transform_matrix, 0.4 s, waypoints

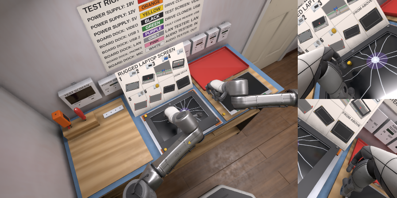R 691 -202 847, 0 0 -100, 100 0 0, 8, tips 17 33 122, 18 68 124, 7 46 77, -11 43 70. L 670 73 853, 2 -1 -100, -100 -5 -2, 36, tips 13 -14 126, 16 -85 127, 6 -47 80, -11 -44 71. Base. Camera 335 300 1726, 51 -17 -85, -46 -88 -10
right matrix: -0.003 1.000 0.002 0.691 1.000 0.003 -0.004 -0.202 -0.004 0.002 -1.000 0.847; gripper: 0.008; thumb: 0.017 0.033 0.122; index: 0.018 0.068 0.124; middle: 0.007 0.046 0.077; ring: -0.011 0.043 0.070
left matrix: 0.048 -0.999 0.016 0.670 -0.999 -0.048 -0.006 0.073 0.007 -0.015 -1.000 0.853; gripper: 0.036; thumb: 0.013 -0.014 0.126; index: 0.016 -0.085 0.127; middle: 0.006 -0.047 0.080; ring: -0.011 -0.044 0.071
base: 0.000 0.000 0.000

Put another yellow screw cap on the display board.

right matrix: -0.003 1.000 -0.001 0.705 1.000 0.003 -0.006 -0.107 -0.006 -0.001 -1.000 0.874; gripper: 0.012; thumb: 0.016 0.030 0.123; index: 0.017 0.072 0.124; middle: 0.007 0.047 0.080; ring: -0.011 0.043 0.071
left matrix: 0.026 -1.000 0.009 0.604 -1.000 -0.026 -0.001 0.144 0.001 -0.009 -1.000 0.874; gripper: 0.035; thumb: 0.013 -0.016 0.125; ring: -0.011 -0.044 0.072
